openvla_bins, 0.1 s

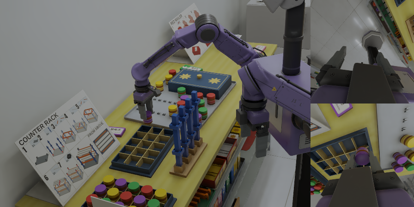R -38 47 1779, 11 86 49, 54 -47 70, 41. L 282 112 1140, 10 86 49, -21 -47 86, 94. Base. Camera 1035, -11 -86 -49

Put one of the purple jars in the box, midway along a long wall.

118 138 118 127 119 124 85 128 128 128 128 128 128 255 128 128 128
